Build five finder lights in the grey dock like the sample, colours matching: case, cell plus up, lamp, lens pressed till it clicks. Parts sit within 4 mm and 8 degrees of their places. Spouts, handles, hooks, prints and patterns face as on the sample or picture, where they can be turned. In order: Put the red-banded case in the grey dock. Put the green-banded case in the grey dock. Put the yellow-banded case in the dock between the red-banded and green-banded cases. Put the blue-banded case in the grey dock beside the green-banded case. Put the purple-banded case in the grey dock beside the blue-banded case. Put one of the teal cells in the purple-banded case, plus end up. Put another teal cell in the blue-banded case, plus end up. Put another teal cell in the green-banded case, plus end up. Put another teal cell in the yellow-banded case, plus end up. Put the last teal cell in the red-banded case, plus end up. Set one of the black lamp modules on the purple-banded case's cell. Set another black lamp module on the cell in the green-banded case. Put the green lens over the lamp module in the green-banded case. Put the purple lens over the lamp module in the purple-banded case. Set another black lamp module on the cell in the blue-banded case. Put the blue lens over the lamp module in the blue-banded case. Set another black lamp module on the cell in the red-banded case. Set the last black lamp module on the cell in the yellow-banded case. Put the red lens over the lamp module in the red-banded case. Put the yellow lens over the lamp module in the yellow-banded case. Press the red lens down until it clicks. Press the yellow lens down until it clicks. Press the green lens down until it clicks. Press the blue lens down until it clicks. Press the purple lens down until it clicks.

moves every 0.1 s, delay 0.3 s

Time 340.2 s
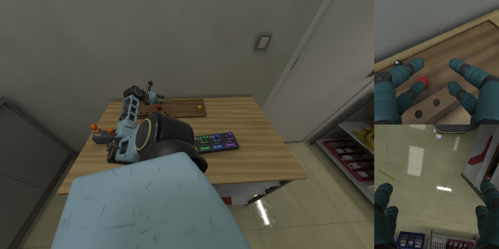C547 R599585211500600500472500596112t519434631i519566631m481566631r481434631e574524140 L452622423535562570590499456032t519524631i519476631m481476631r481524631e443599310 E574547

L481511539501476501500
L482514538500476501500
L483517534500477501500
L487518526500481501500
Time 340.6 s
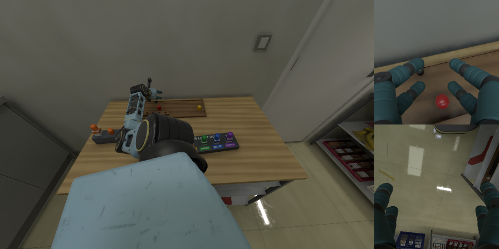C547 R599585211500600500472500596112t519434631i519566631m481566631r481434631e574524140 L445624437514562577599499483032t519524631i519476631m481476631r481524631e448597319 E574547

L491518516500486501500
L495512507
L498506502
hold
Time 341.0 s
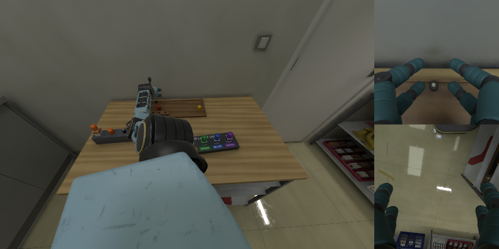C547 R599585211500600500472500596112t519434631i519566631m481566631r481434631e574524139 L439630449494562578600499508032t519524631i519476631m481476631r481524631e455594330 E574547

hold
hold
L500510500
L500520500
